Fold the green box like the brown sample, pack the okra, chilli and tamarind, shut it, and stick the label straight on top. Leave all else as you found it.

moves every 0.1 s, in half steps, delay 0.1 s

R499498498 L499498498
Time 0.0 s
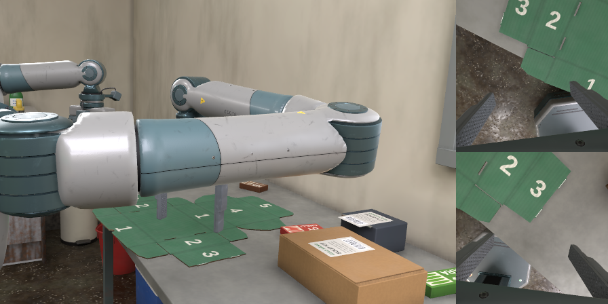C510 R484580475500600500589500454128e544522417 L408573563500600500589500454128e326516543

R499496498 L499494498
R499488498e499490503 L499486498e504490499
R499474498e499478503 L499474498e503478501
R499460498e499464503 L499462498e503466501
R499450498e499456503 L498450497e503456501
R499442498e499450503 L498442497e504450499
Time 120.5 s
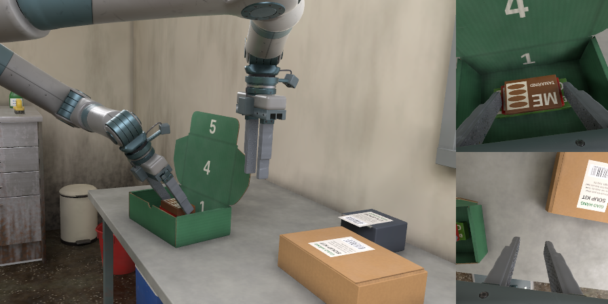C510 R518555489500600500545500411042e508467407 L471592544547581535560500420106e387533586

L497436499
L498420501
L498422501e516460513
L496450501
L498474501
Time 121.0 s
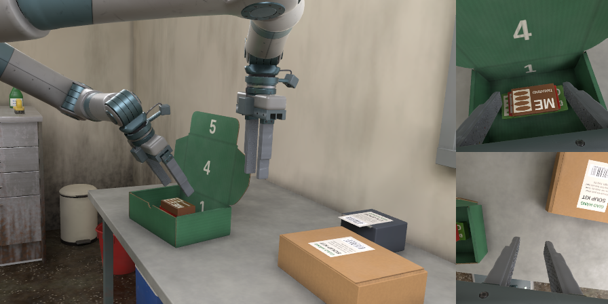C510 R518555489500600500545500411042e508467407 L471577544547581535560500420106e390526588

hold
hold
hold
R500496507502516503500 L482484519504522514492
R506494516502532506500 L467468541509546528479
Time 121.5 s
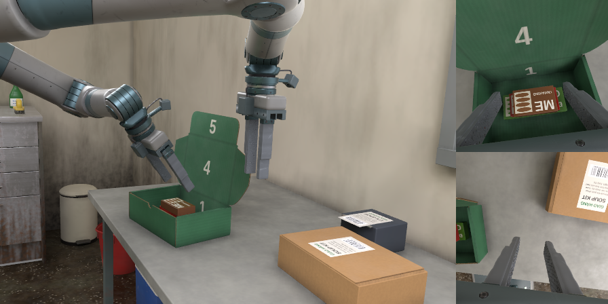C510 R518555489499600501543501410042e509467407 L471576544546582534557502418101e389524589

R511494524504548509500 L455450566510570539500
R513492530503558512500 L447444576510584547488
R514492529504560514500 L444440578508590545500e429382577
R513492527502558513500 L445440573505590540500e428388565
R512494525502556513500 L447444569502590535487e427396553
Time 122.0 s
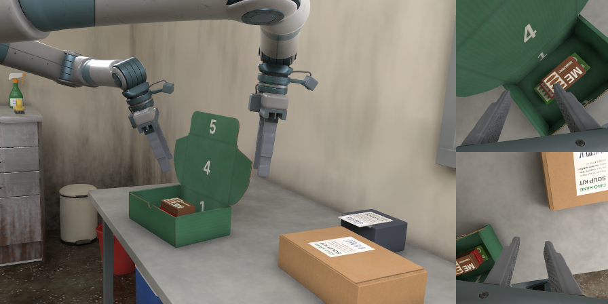C510 R522554495491599505501505400042e509469410 L460564561533593516494519402073e375499607

R511494527502554513500 L449446568500588529500e430410542
R511492527500554514500 L453444570497588524488e436432531
R511494527499552513500 L460442570492584517500
R509494528497550514500 L469438572485582510500
R509496528497550514500 L484432573479570502494
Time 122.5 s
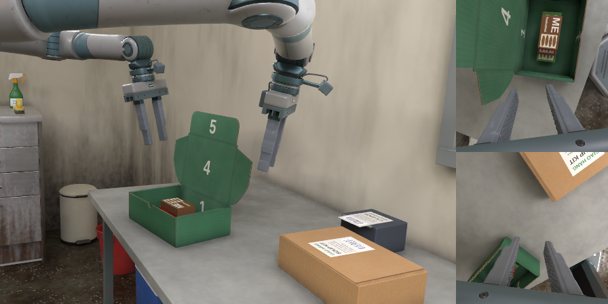C510 R525553501483598510459502409042e509470415 L450551577519598493431509429048e359484615

R508496533497556517500e501504540 L517420575468550488500
R503500544496560519500 L556412569458526480500
R495504554494560521500 L591418550449502478500
R484508559494548516500 L605438521452490486500
R477512552495530511500 L595472487462488501500e594512468
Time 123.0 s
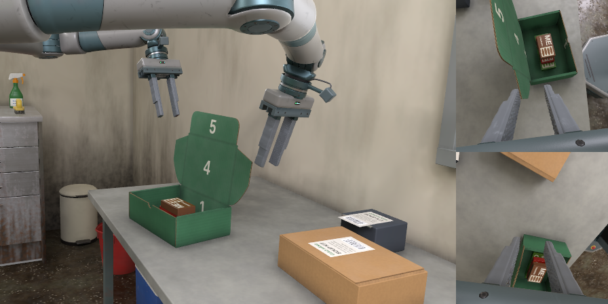C510 R525554512474595516424490436042e509472425 L463534591527587459419498442042e360485614

R476510536 L568496469477492508500
R482506517 L536504471489496509500
hold
hold
R497496499
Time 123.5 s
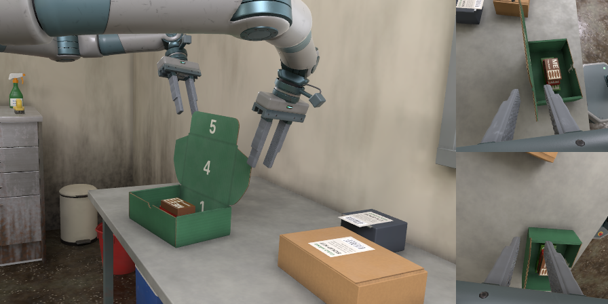C510 R522556517473595516421488440042e509473429 L473533587524583450421487440042e371486610

L497500499
hold
hold
L498500497
hold
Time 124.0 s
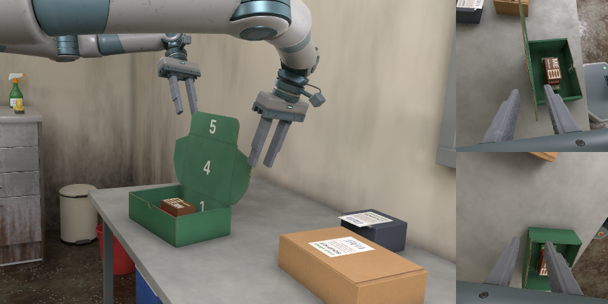C510 R522556517473595516421488440042e509473429 L473534587524583450421487440042e371486610

hold
R497496499 L499498498
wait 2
R484504513 L512504475
R471512529500500500496 L525512454500500500496
R463516539 L533518444
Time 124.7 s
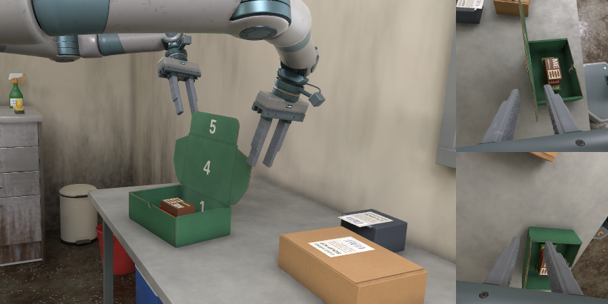C510 R521556519473595516421488440040e509473430 L474534585524583450421487440042e373487609

R467516537500500500484 L530516451500500500483
R476510526 L520510465
R484504513500500500478 L510504479501500497478
hold
hold
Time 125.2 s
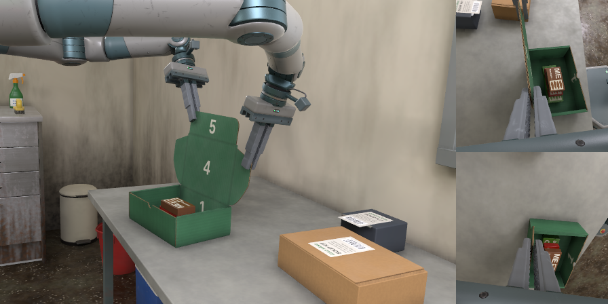C510 R516559525473595516421487440002e508474435 L479538577525583451421488440002e377488607

hold
L499498496501500497500
L494500492512500482500e471496514
L488500486528500462500e434500530
L481504482539500447500e403506538
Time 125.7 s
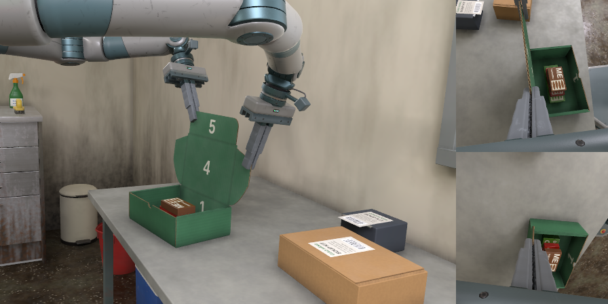C510 R516559525473595516421487440002e508474435 L479538576530584455421496439002e371488610

L478506481545500441500e398510535
L478508481545502438500e401516528
L481512482543502442500e419524518
L483514482538502446500e432548510
L483516482536502449500e441586498
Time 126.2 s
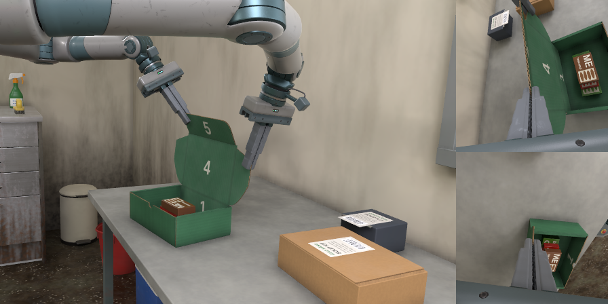C510 R516559525474595516421488440002e508474435 L475539573567572484432552448002e349492616

L484516484534502451500e445618486
L488518486534502451500e446630476
L491520489536502449500
L492520488536502449500
L492520488537502451500
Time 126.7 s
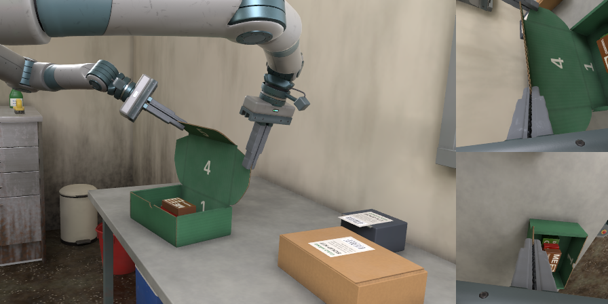C510 R516559525474595516421488440002e508474435 L472542571591542501460587470002e336520611

L494518492535502452500
L497518492534502453500
L497516492532500454500
L497516492532500457500
L497512492525500466500
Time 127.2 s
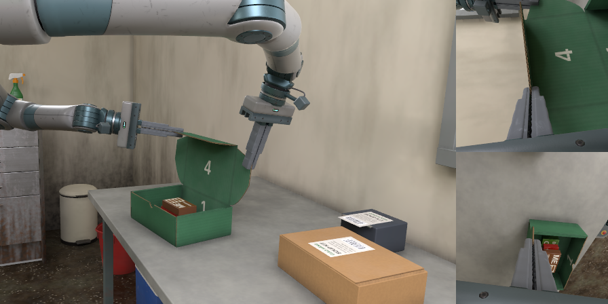C510 R516559525474595515421488440002e508474435 L471547570600505507496600496002e324547595

L498508494518500476500
L501504494512500482500
L502504496510500486500e497552445
L502500496509502484500
L501500494509500484500
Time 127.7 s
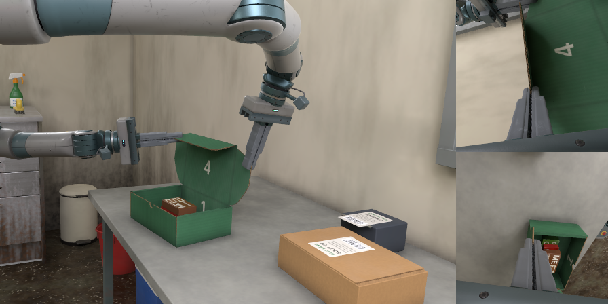C510 R516559525475596515421488440002e508474435 L471549570599487507512599509002e320562580

L505496489511502483500
L507490488512502482500
L501502494509500484500
L496508498
hold
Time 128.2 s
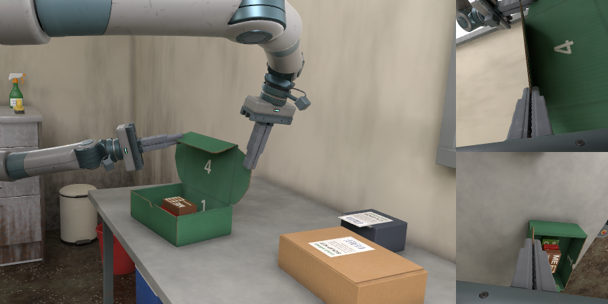C510 R516559525474595516420488441002e508474435 L471550570597477504522596518002e323580551

hold
L502498499
hold
L504492495
L508480490497502502500
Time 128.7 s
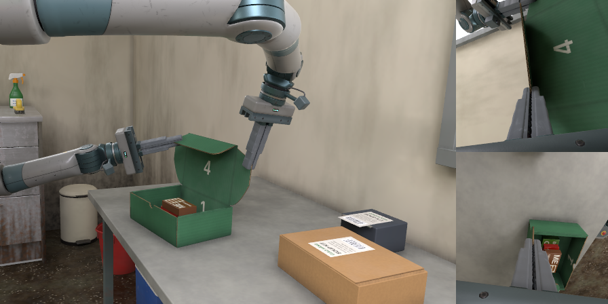C510 R516559525474596515421488440002e508474436 L471551570597476505523596518002e324581547

L503484493493500507500e483424661
L499488498491502511500
L499492498489504512500
L501490497489504512500
L501490494489502512500
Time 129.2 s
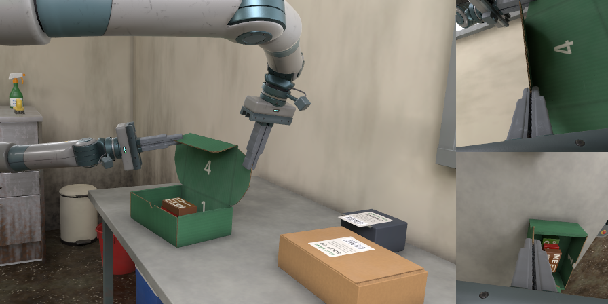C510 R516559525474595516421488440002e508474435 L471549570598484508515598511002e320563580

L499490496492502513500
L499490496491502511500
L499492496491502511500
L499492496489502512500
L499492496489502512500
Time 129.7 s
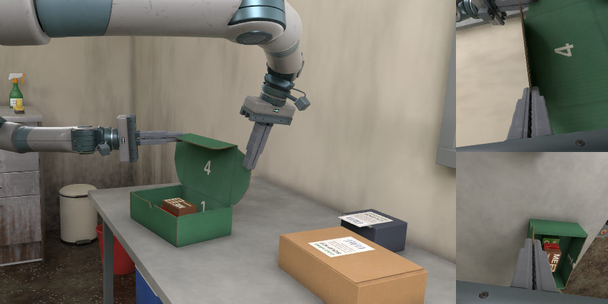C510 R516559525474595516421488440002e508474435 L471548570600496508504600503002e323551592

L502488496485504520500
L504484499477504530500
L504480499469502540500
L504480499464502543500
L504480499463502546516
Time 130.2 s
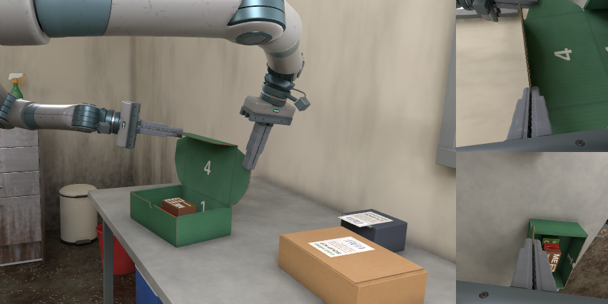C510 R516559525473595516420488441002e508474435 L471545570598520506481597486002e331530607

L507480500462500547500
L496478512467500541520e539380541
L473478528476500533500e499394534
L452480547481500529503e468402528
L444482559479500533500e464404522
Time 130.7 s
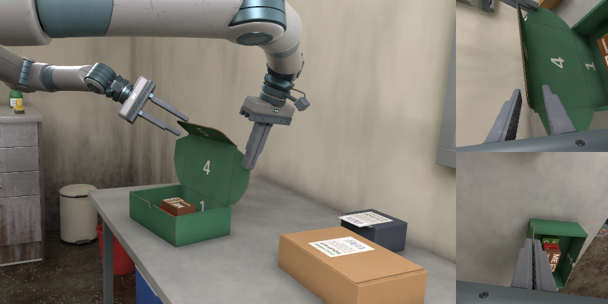C510 R516559525473595516421487440002e508474435 L470541573586551497452580463039e335505616

L447488569475500541500e473404518
L458504574472496552500e507426510
L467520573472496559500e536466503
L471530565473496564500e565492497
L474536561474496566500e587500493
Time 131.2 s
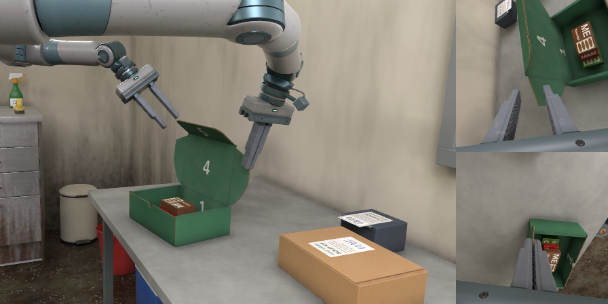C510 R515559525473595516421488440002e508474435 L460542590562577486429548449039e336491618

L477540556476494569500
L481542554479494569500
L488542544481492565500
L507540507487494549500
L524536474492496532500
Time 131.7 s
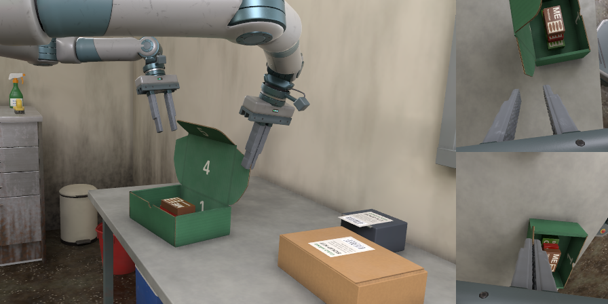C510 R515559525473595516421488440002e508474435 L456552603518594471419497441039e361490614

L522526468498498516500
hold
hold
hold
hold
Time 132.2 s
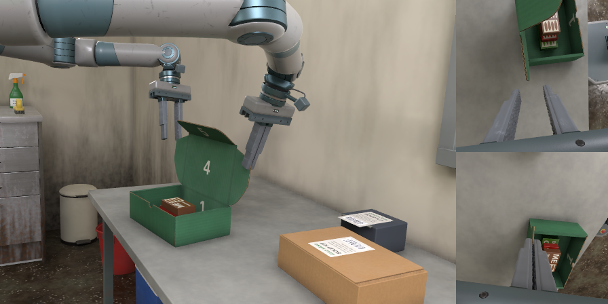C510 R515559525473595516421488440002e508474435 L459556599508595469421488440039e368491611

R497498499 L511504483
L525512469502502499500
L532516457
L528514459500502500483e537504483
L519508471500500500500e527502487
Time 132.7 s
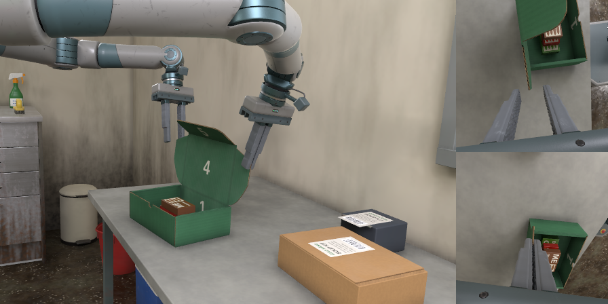C510 R515559525473595516421488440002e508474435 L464558594508595470420488441039e373492609

L509502484500500500469
hold
hold
hold
R494496499500504500500 L497500495500496500500
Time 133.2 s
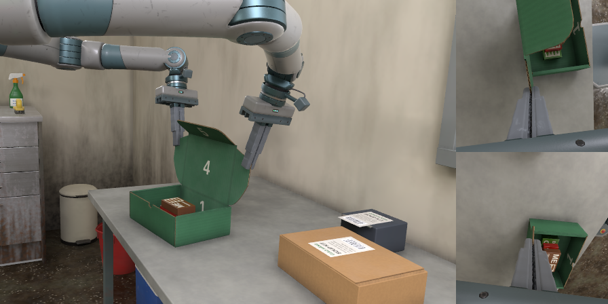C510 R515559525473595516421487440002e508474435 L466559592508595470420488441002e375492608

R487496494499524498500 L491498489503476501500
R477494491497548495500e502468477 L483498482504454502500
R467494491496566493500e498446472 L479496473507436503500
R462494490496576493500e496438479 L478496467507424503500
R458494492497578492500 L480496463507422503500
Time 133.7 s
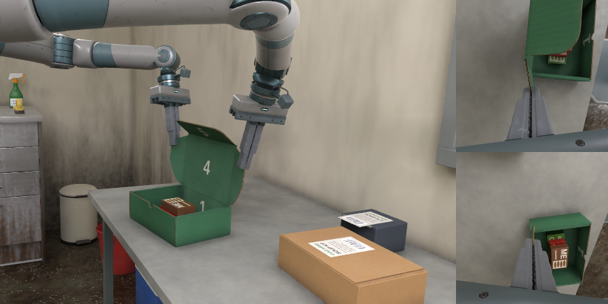C510 R511559523484596522404490473002e508465429 L462559588517596479447491416002e366491612

R459496496497576492500 L483498461507424500500
R458498499500572493500 L486500461506430498500
R460498501502568492500 L486500461508432497500e503510498
R460500501503566491500e486460533 L488502460507434496500e508536494
R458502502506562491500e495492528 L489504459506436491500e511562488
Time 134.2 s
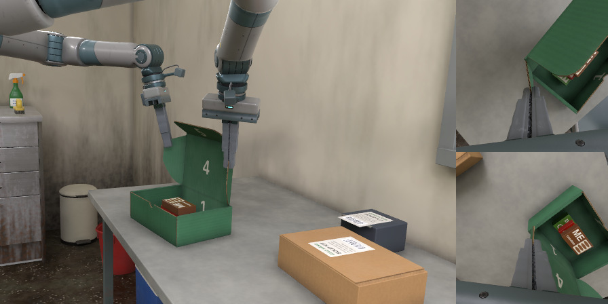C510 R503558522506597525405498530002e505452431 L459558580526597498502498400002e363492613

R459504503508562490500e503526519 L492506460507438488500e518566483
R459504503509560489500e511554519 L492506460508440487500e525552483
R464504507509566492500e510568529 L498506461505434489500
R467504515508572494500e503558551 L506504462501428490500
R468512510516562487500e498544554 L497512463507438481500
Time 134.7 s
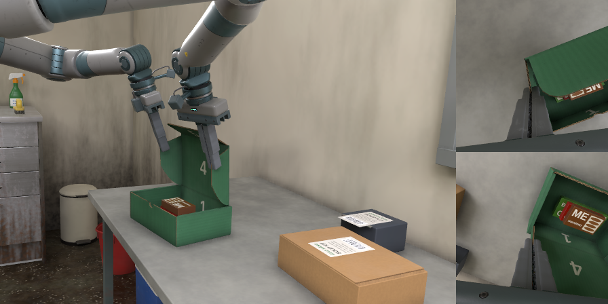C510 R494560524527594523433501574002e506461437 L459560572530594519552501414002e370502609

R461524492527540472500 L480526463517460464500
R456534477535518459500 L464536464528482455500
R455538472533506456500 L459540467531494453500
R464536476531500460500e493590543 L464538476530498458500
R473534482524498464500 L472536480527502465500
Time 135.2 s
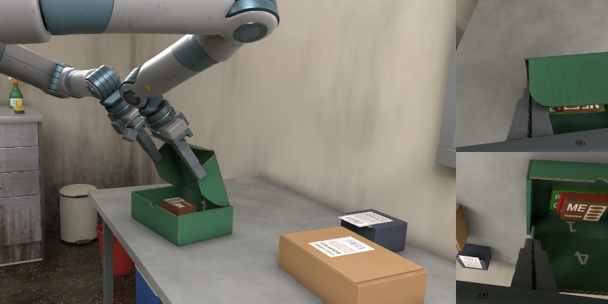C510 R486567520555574538446497584002e505477447 L453567565552574542565497424002e368517605

R481524486517498474500 L481526486519502475500
R490512492508500487500
R495502496
R499498498500500500500
hold
